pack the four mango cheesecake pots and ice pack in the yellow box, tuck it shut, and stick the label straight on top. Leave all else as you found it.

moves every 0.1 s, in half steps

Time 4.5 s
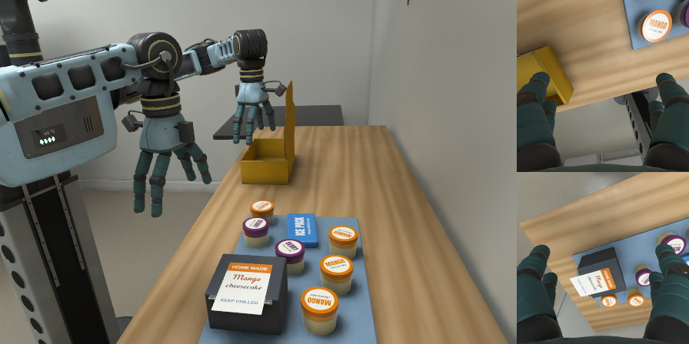C523 R461566387500600500548500588112t519434631i519566631m481566631r481434631e397522346 L494568476500600500452499412112t519566631i519434631m481434631r481566631e458524543

R497498499 L497498499
R497494499 L497494499
R497480499e501482502 L497480499e501482497
R497462499e501468502 L497462499e503468496
R496448500e501454502 L496448500e503454496
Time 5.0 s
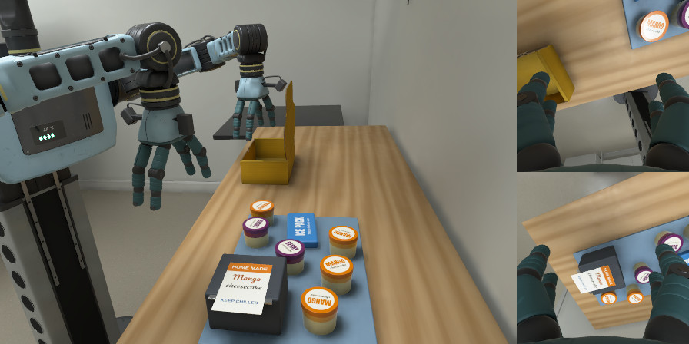C523 R461561387500600500548500588112t519434631i519566631m481566631r481434631e397519346 L494563476499600500452499412112t519566631i519434631m481434631r481566631e458522543

R496446500e503454501 L496446500e503452496
R497448499e501450502 L497446499e503448496
R497452499e501454502 L497450499e503452496
R497456499e501456502 L497454499e503456496
R497460499e502462499 L497460499e502458499
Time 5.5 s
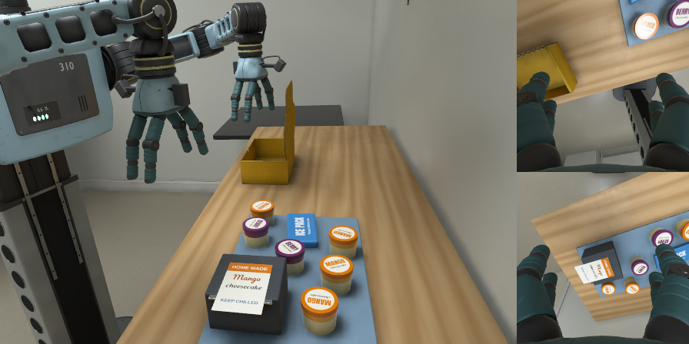C523 R461550387500600500548500588112t519434631i519566631m481566631r481434631e397508346 L494552476499600500452499412112t519566631i519434631m481434631r481566631e458511543

R497472499e502466499 L497472499e502462499
hold
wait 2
L497498499
hold
hold
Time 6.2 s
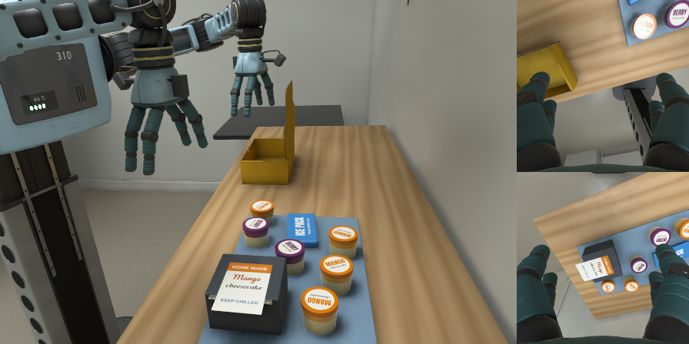C523 R461548387500600500548500588112t519434631i519566631m481566631r481434631e397504346 L494550476499600500452499412112t519566631i519434631m481434631r481566631e458506543

B500501503
B502502512
B504503524
B505505536
B506508547
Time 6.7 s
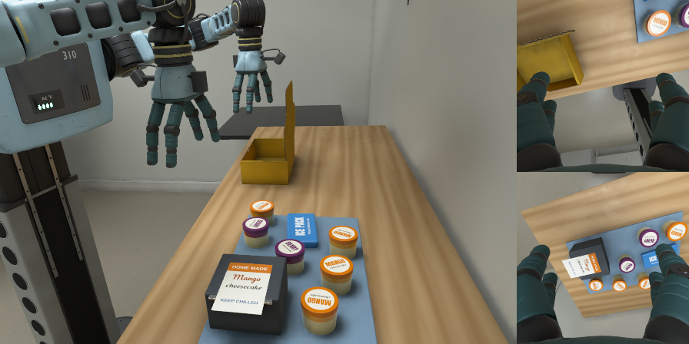C523 R466548394500600500542500591112t519434631i519566631m481566631r481434631e406504349 L494550485500600500458500409112t519566631i519434631m481434631r481566631e454506549

B508509557
B509510564
B510511570
B510513575
B511513578
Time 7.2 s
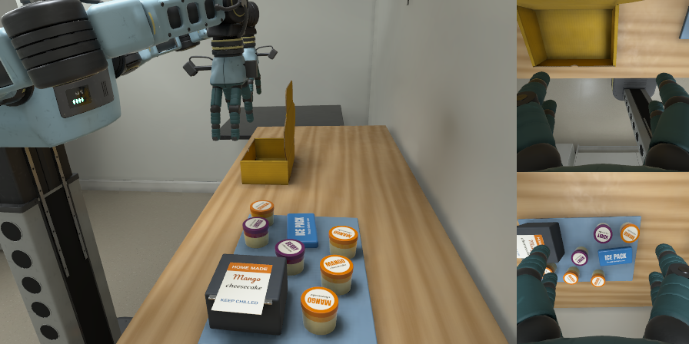C523 R487548428500600500516500599112t519434631i519566631m481566631r481434631e437504366 L488550523500600500484499401112t519566631i519434631m481434631r481566631e435506572

B511513578
B510512577
B510512574
B509511569
B508510561
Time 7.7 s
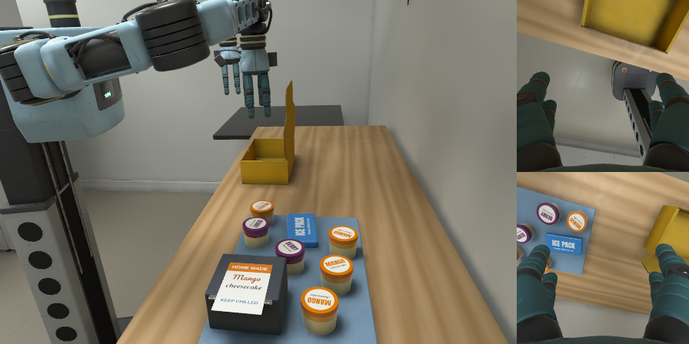C523 R497548467500600500488500599112t519434631i519566631m481566631r481434631e467504393 L472550559500600499512499401112t519566631i519434631m481434631r481566631e407507591

B507508552
B506507543
B505505532
B503503520
hold
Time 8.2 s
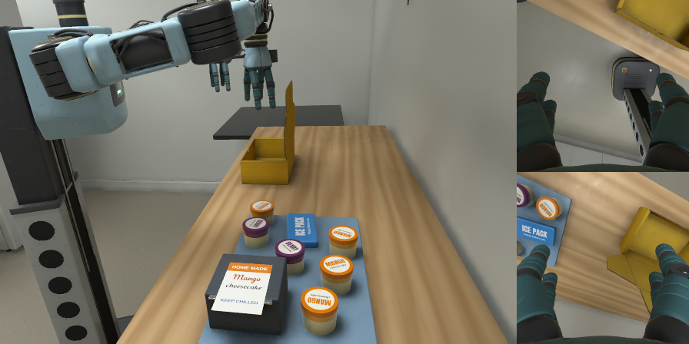C523 R498548485500600500476500597112t519434631i519566631m481566631r481434631e479504411 L462550573500600499524499403112t519566631i519434631m481434631r481566631e391506597

hold
hold
hold
hold
hold
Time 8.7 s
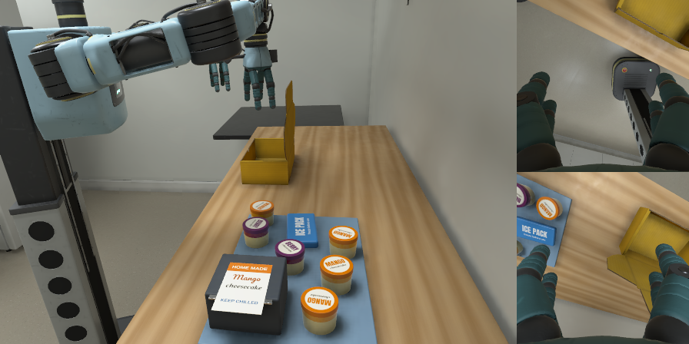C523 R498548484500600500476500597112t519434631i519566631m481566631r481434631e479504411 L462550572500600499524499403112t519566631i519434631m481434631r481566631e391506597

hold
hold
hold
R520520456502500495500t500512500i500488500m500488500r500512500 L509508495501528497500t500488500i500512500m500512500r500488500
R544542414503498492500 L521518496501556497500
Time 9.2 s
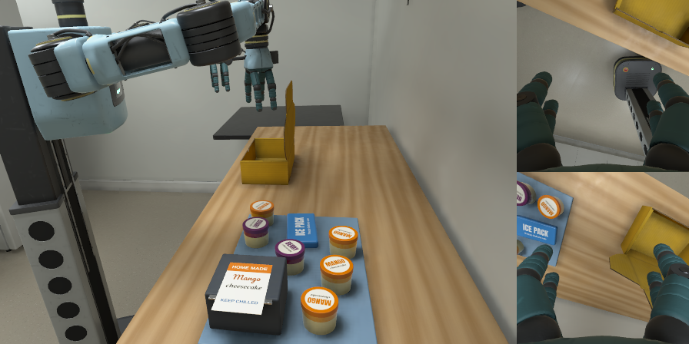C523 R499550481502600500476500597103t519441632i519560632m481560632r481440632e479504409 L463551573501600499515499401103t519559632i519440632m481440632r481560632e391507597

R560558381503498489500t500511500i500489500m500489500r500511500 L529524494501576497500t500489500i500511500m500511500r500489500
R565560372503498489500t500510499i500490499m500490499r500510499 L529524492500580496500t500489499i500510499m500510499r500490499
R564560375503500489500t500511500i500490500m500490500r500510500e470524403 L528524492502582495500t500489500i500511500m500511500r500489500
R561560378503500487500t500511500i500489500m500489500r500511500 L527524495502582495500t500489500i500511500m500511500r500489500
R559558379503498487500t500501500i500495500m500495500r500505500 L528524497502582495500t500488500i500512500m500512500r500488500
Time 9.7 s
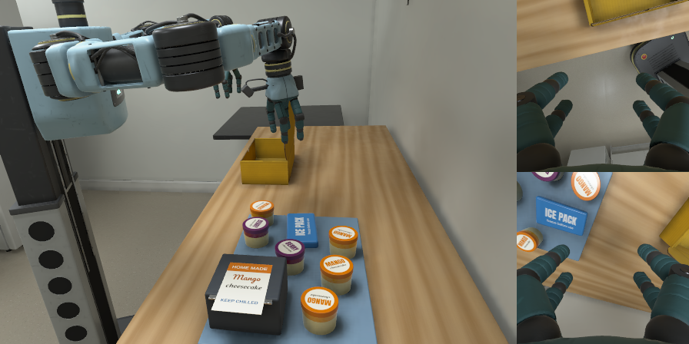C523 R514564454510599504475499597071t519457631i519545631m481545631r481455631e473511386 L470557571503600499454501411070t519542631i519456631m481456631r481544631e395507597

R561560378503498487500t500508500i500488500m500488500r500512500 L528524497502580495500t500488500i500511500m500511500r500489500e522500495
R563560378501498488500t500504500i500497500m500497500r500503500 L529526496503580494500t500488500i500511500m500511500r500489500e524500494
R563560378503500487500t500504500i500496500m500496500r500504500 L529524496503580494500t500489500i500512500m500512500r500488500e524500494
R561558378503500487500t500510499i500485498m500485498r500515498 L529524496506582495500t500495500i500511500m500511500r500489500e524502494
R561560378503500487500t500501500i500499500m500499500r500501500 L528524497506582495500t500496500i500505500m500505500r500495500e526504493
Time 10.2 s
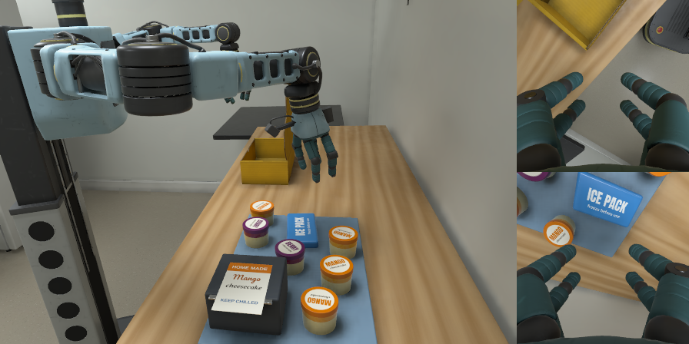C523 R527576429518598506474499596057t519463631i519536631m481536631r481464631e464517371 L476562571506600499414504449040t519527631i519471631m481471631r481529631e400508596

R561560378503498487500i500502500m500502500r500498500 L528526497506582495500i500502499m500502499r500498499e526506493
R558556387503498487500 L528526497504580495500t500494498i500507498m500507498r500493498e521504493
R540538421 L528526497506580495500t500499500i500501500m500501500r500499500
R518518461499500494500 L528524497506580495500t500497499i500506499m500506499r500494499
L528524497508582494500t500502501i500499501m500499501r500501501
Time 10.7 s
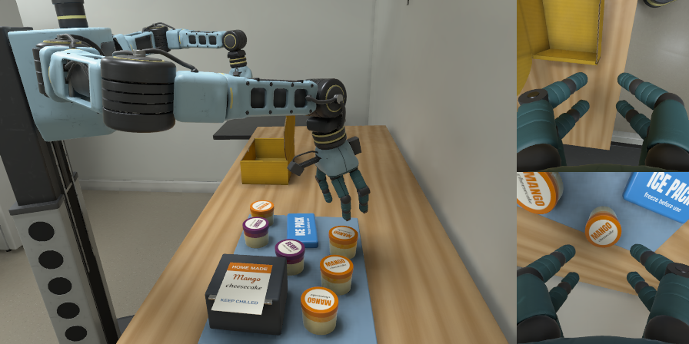C523 R539587408524597508472500596059t519462631i519538631m481538631r481462631e459520366 L484568570509600499402509516030t519523630i519477630m481477630r481523630e405509594

L527524500508582494500
L528526497508582494500
L528524497508580494500
R500498500 L529526496508580494500e524502490
L528526497511580494500
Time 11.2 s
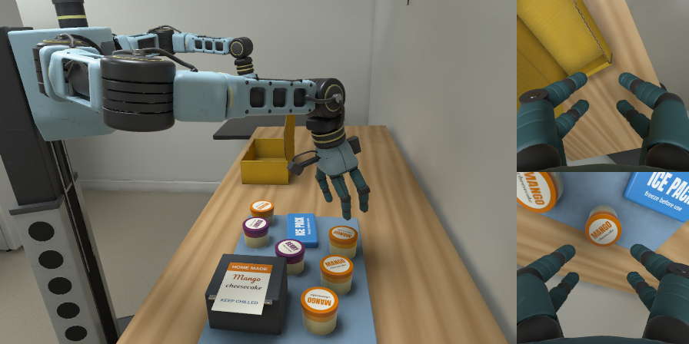C523 R539586408525597507472500596059t519462631i519538631m481538631r481462631e459520366 L491574570512599498431510572033t519525631i519475631m481475631r481525631e410511593

L528524497511580494500
L528524497511580494500
L528524497510580493500
L528526497512580492500
L528526497512580494500
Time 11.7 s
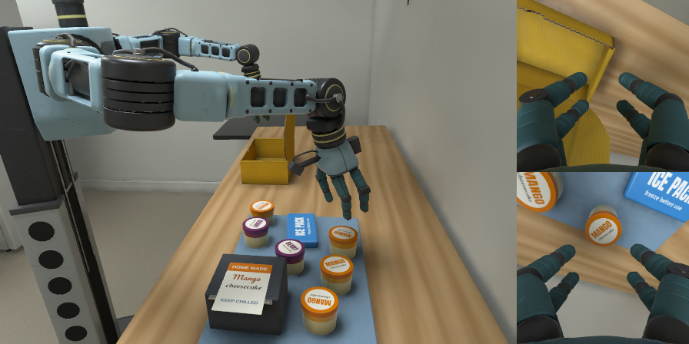C523 R539586409525597507472500596059t519462631i519538631m481538631r481462631e459520366 L498580569515599497486505599033t519525631i519475631m481475631r481525631e415513590

L526524498512576494500
L517516498509552495500e517502489
L506506499505526497500
hold
hold
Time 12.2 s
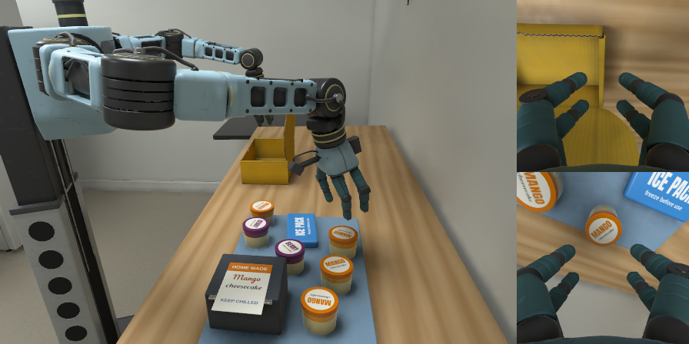C523 R539586408525597507472500596059t519462631i519538631m481538631r481462631e459520366 L501583569517599498516500599034t519525631i519475631m481475631r481525631e419514589

hold
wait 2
R496498500
L496498500
hold
hold
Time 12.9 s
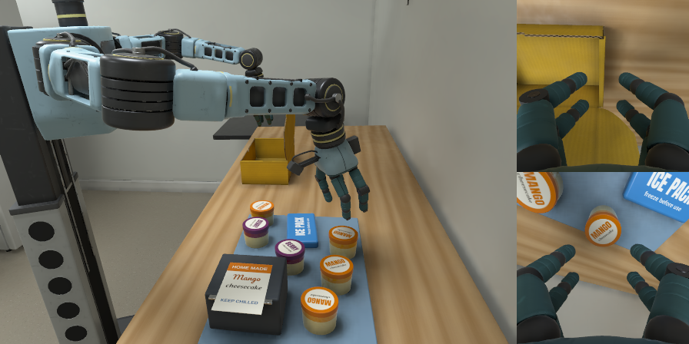C523 R538586409525597507472500596059t519462631i519538631m481538631r481462631e459520366 L501583569517599498516500599034t519525631i519475631m481475631r481525631e418514589

R498498501
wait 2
R496528500 L499528498500502500500
R496558500 L504556498
R495580498 L507576496
R497582499 L508578498
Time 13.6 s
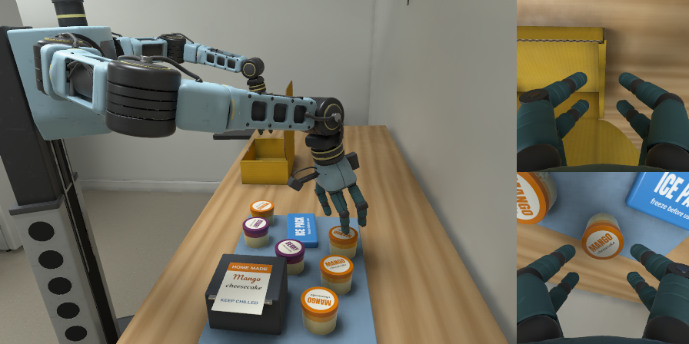C523 R538596409525597507472500596059t519462631i519538631m481538631r481462631e460523367 L502593568516599497517500599034t519525631i519475631m481475631r481525631e420517587

R497572499 L507568496
R497560499 L505556497
R496548500 L505544497
R497542499 L504538500
R498526501 L502526499
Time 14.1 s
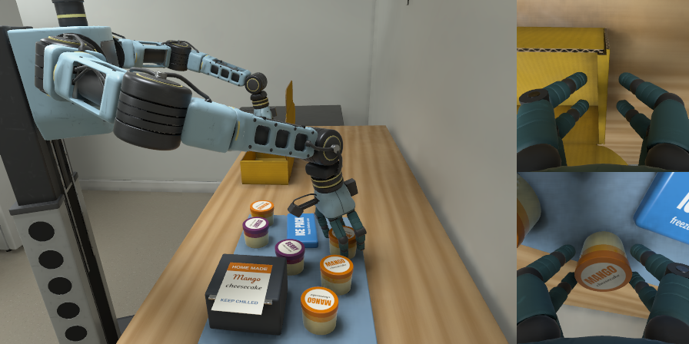C523 R538609408525597507472500596059t519462631i519538631m481538631r481462631e461527370 L504604568517599497517500599034t519525631i519475631m481475631r481525631e424523584

hold
hold
R496498500
hold
Rt500506500i500494500m500494500r500506500 Lt500495500i500506500m500506500r500494500
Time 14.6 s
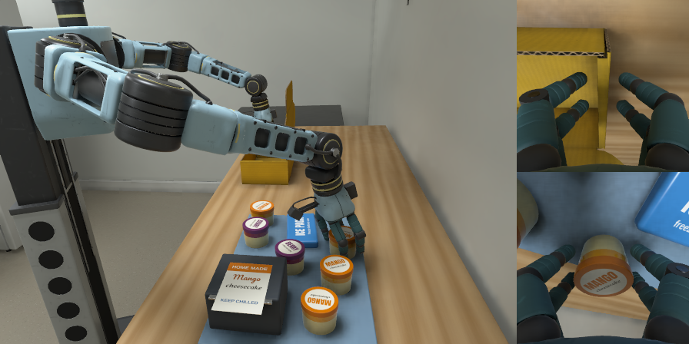C523 R538610408525597507472500596059t519463631i519538631m481538631r481462631e462528370 L504605568517599497517500599033t519525631i519475631m481475631r481525631e424524584

Rt500512500i500488500m500488500r500512500
Rt500512500i500488500m500488500r500512500 Lt500494500
Rt500513500i500488500m500488500r500512500 Lt500494500i500506500m500506500r500494500
Rt500502499i500498499m500497499r500502499 Lt500494500i500506500m500506500r500494500
Rt500504498i500492498m500492498r500506498 Lt500494500i500506500m500506500r500494500
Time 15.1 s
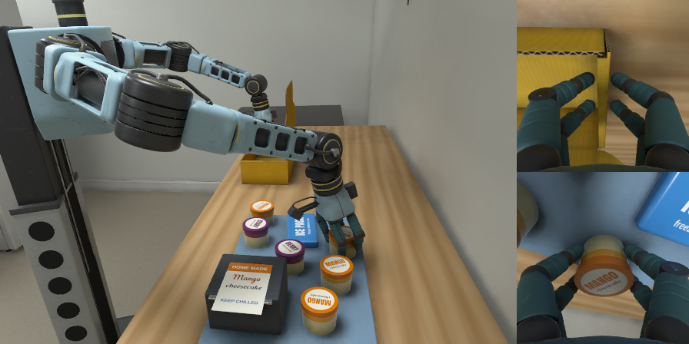C523 R538610408525597507472500596043t519472632i519530632m481531632r481471632e462528370 L504605568517599497517500599015t519515631i519484631m481484631r481516631e424524584

Rt500507497i500486496m500486496r500511497 Lt500494500i500506500m500506500r500494500
Rt500510497i500485496m500484496r500514496 Lt500494500i500506500m500506500r500494500
Lt500494500i500506500m500506500r500494500
Rm500486497 Lt500498499i500502499m500502499r500499499
Rr500513497 Lt500496497i500507497m500507497r500494497
